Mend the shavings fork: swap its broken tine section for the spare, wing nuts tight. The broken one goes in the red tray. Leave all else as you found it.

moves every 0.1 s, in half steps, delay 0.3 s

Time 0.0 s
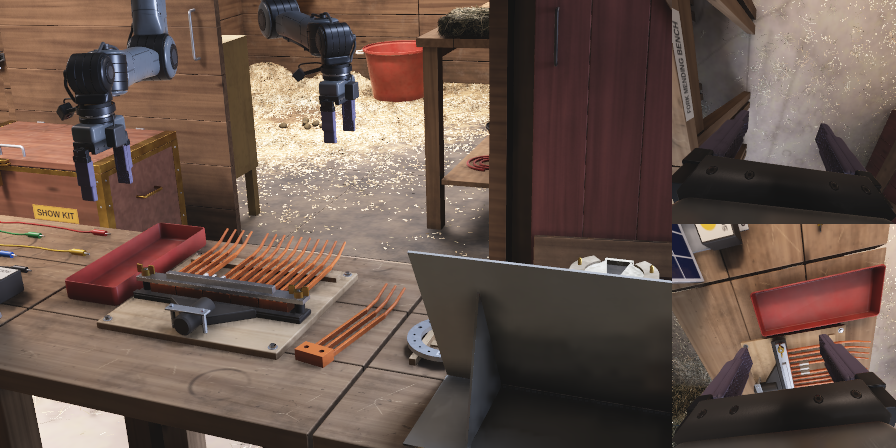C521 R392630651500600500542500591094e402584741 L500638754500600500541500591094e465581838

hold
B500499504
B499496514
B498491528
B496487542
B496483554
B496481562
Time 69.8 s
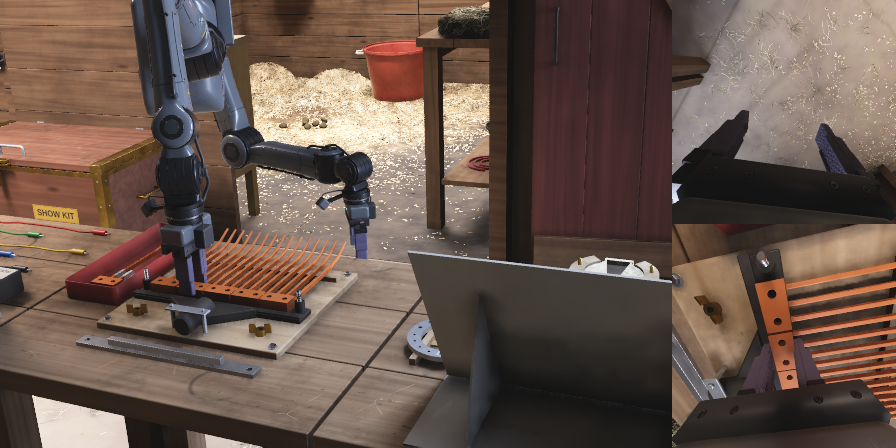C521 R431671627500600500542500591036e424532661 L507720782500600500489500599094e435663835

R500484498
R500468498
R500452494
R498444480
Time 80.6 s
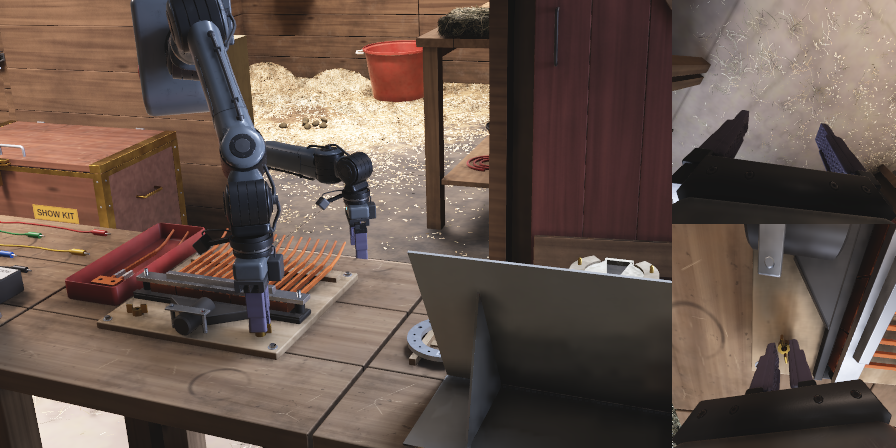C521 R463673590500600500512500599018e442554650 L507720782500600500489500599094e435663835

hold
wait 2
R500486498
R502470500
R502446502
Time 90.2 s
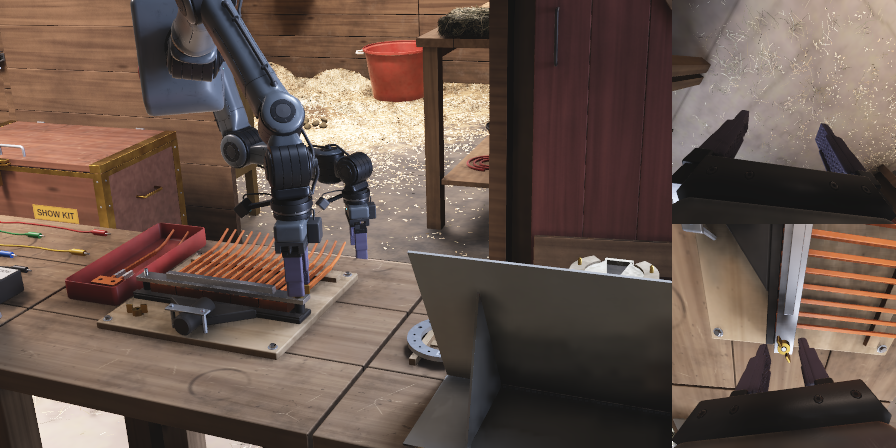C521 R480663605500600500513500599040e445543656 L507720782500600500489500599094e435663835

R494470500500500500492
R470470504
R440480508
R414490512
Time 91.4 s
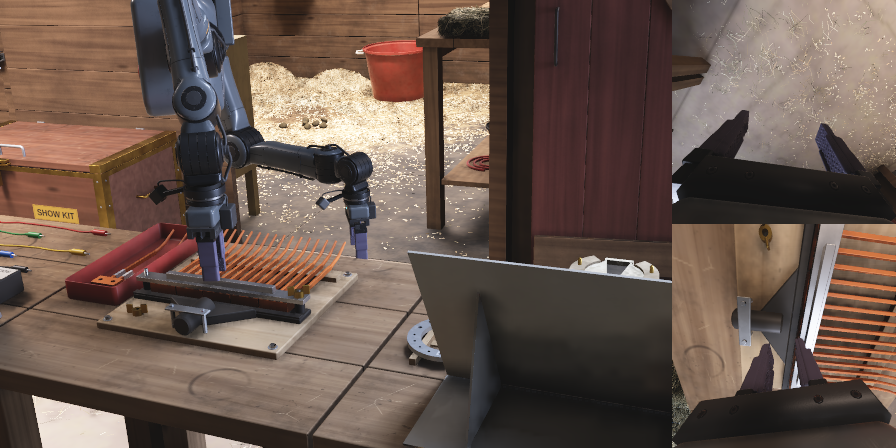C521 R438657611501600499513500599032e427529663 L507720782500600500489500599094e435663835

R398504514
R420522510
R446538508
R472536504
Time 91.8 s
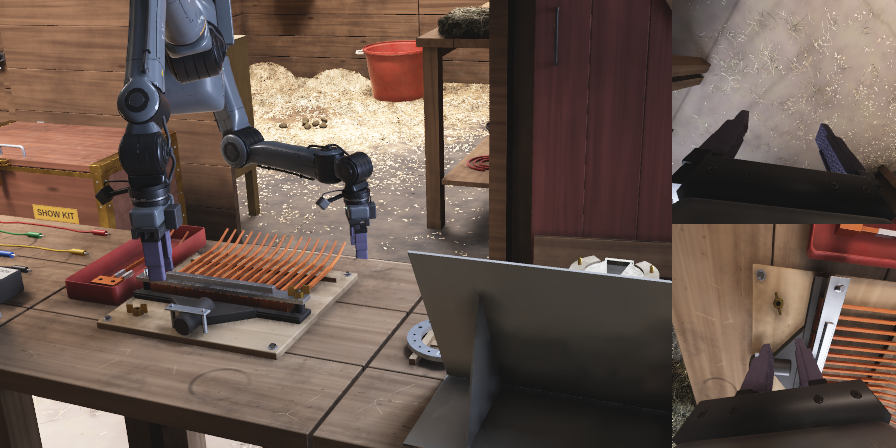C521 R414657614501600499513500599032e420527665 L507720782500600500489500599094e435663835

R492526500
R500514500
R500504500500500502500
hold
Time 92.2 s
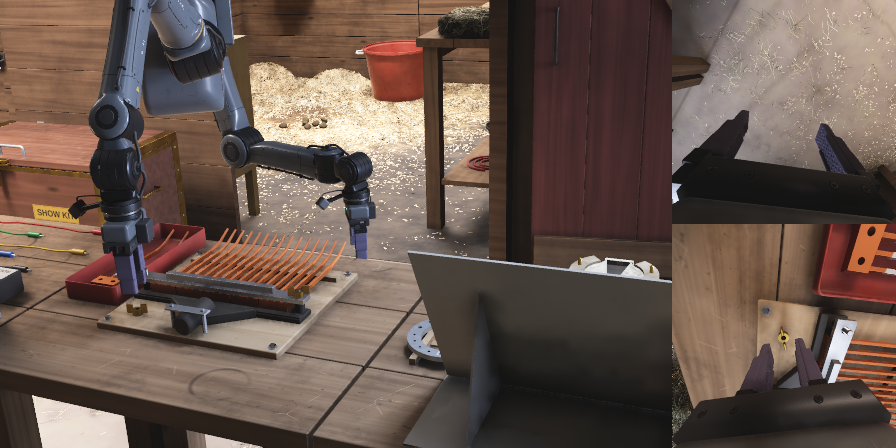C521 R407665616501600500513500599032e417532661 L507720782500600500489500599094e435663835

hold
hold
R500518500500500500486
R500534498
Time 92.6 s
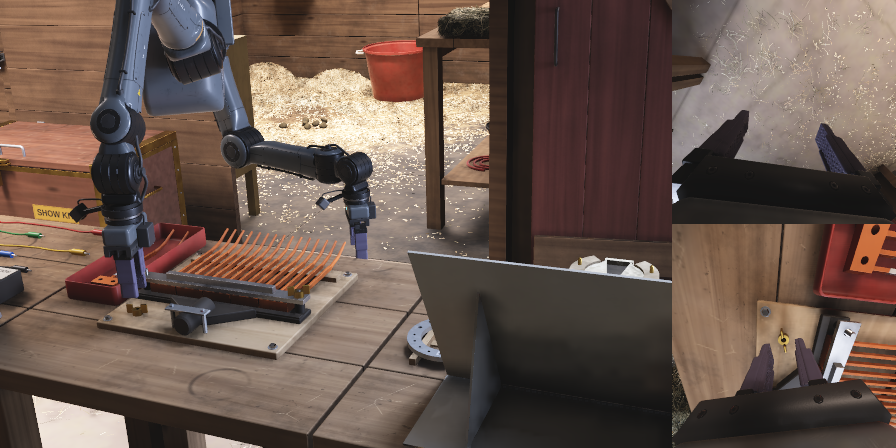C521 R407665616500600500513500599032e418532661 L507720782500600500489500599094e435663835

R500536500
R498526500
R500514500
hold
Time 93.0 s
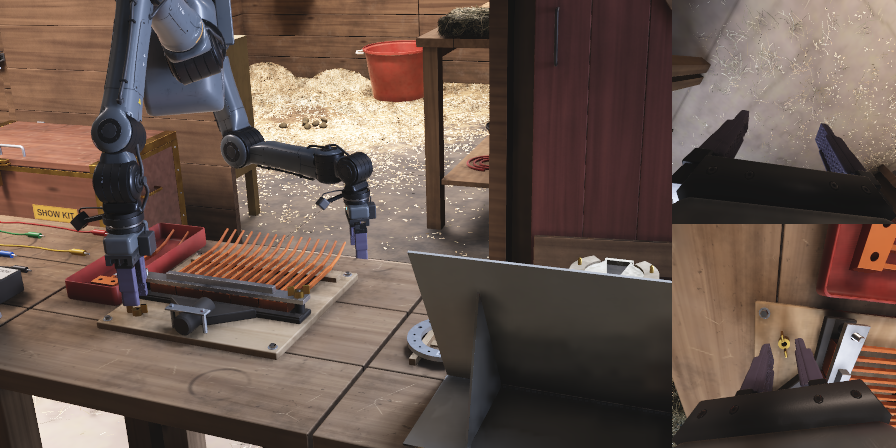C521 R407671615500600500513500599021e417537658 L507720782500600500489500599094e435663835

hold
R500500500500500500482
hold
hold
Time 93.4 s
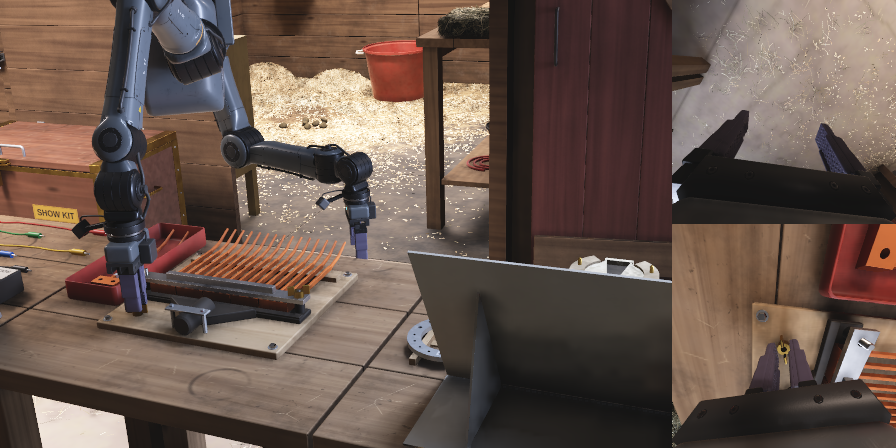C521 R407673615500600500513500599018e417538657 L507720782500600500489500599094e435663835

hold
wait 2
R500486500
R500468500
R500446502
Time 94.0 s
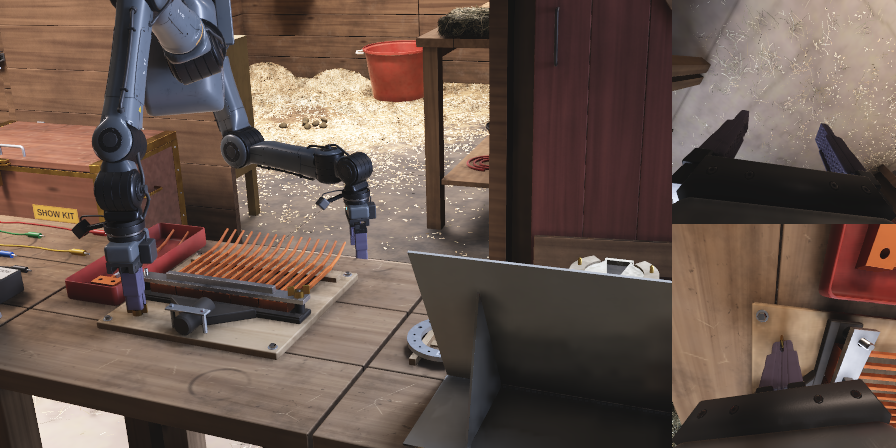C521 R407673615500600500513500599003e417538657 L507720782500600500489500599094e435663835

R500432512
R502436542
R506454574e510442550
R504476584e520456540
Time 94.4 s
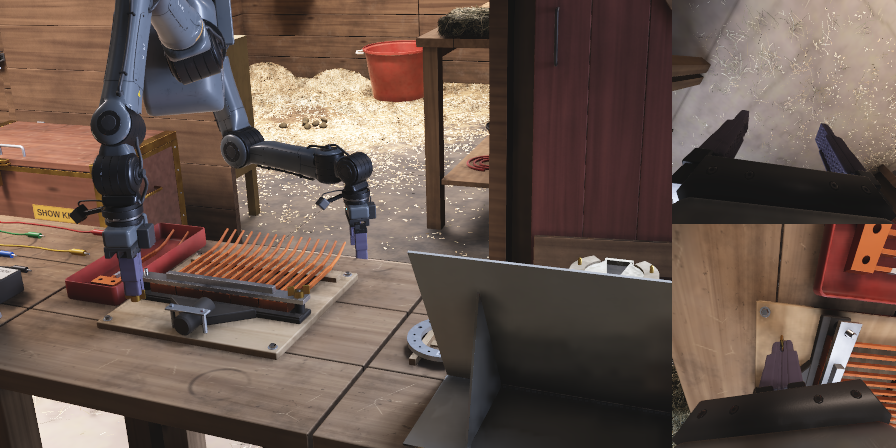C521 R407662617500600500513501599003e418529663 L507720782500600500489500599094e435663835

R504494578e534474524
R504502554e536488512
R502500532e526496506
R500500514e512498502
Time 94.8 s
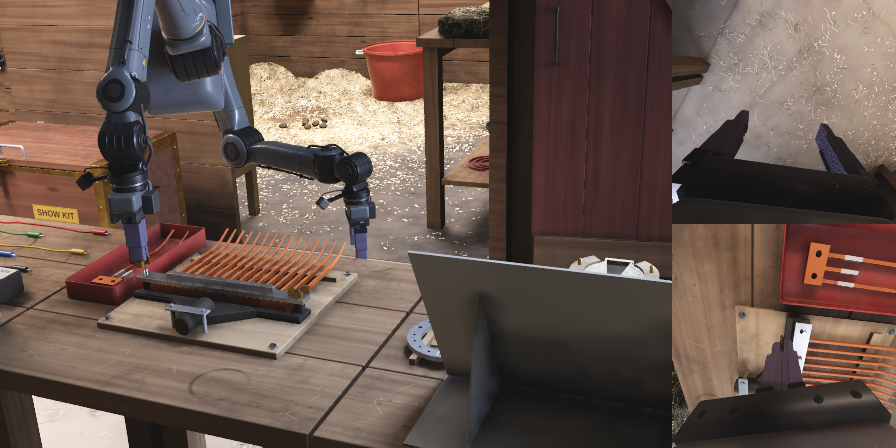C521 R408655633500600500513500599003e422519672 L507720782500600500489500599094e435663835

hold
hold
R500500500
hold
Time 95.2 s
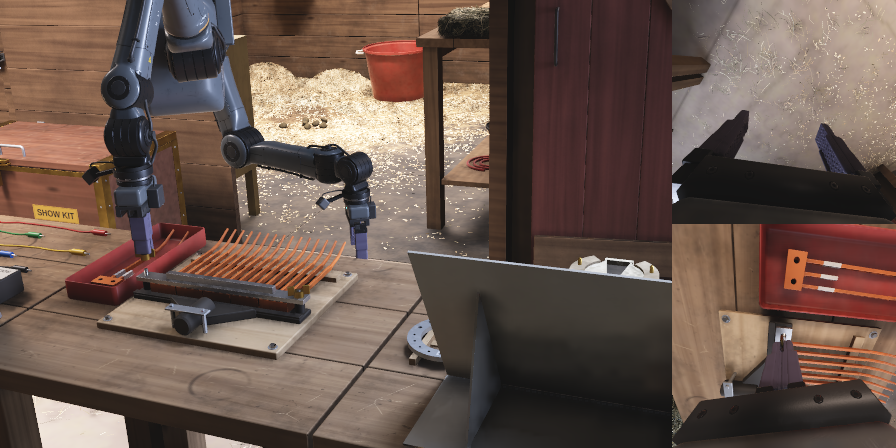C521 R408655638500600500513500599003e426519672 L507720782500600500489500599094e435663835

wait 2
R498514500e514514486
R496528500e524526474
R498526500e516522478
R500518500e504514486
R500514500
